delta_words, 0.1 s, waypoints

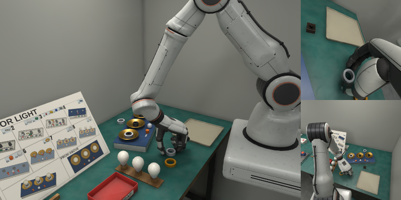R 82 573 836, 0 100 1, 91 0 42, 50, tips 21 31 177, 34 102 178, 9 102 178, -14 57 93, -30 55 84. Base. Camera 594, 0 37 93, 100 1 0

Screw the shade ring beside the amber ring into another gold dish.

R left 1 up 1 close 14t500508500i500492500m500493500r500500500l501500499 B500500500
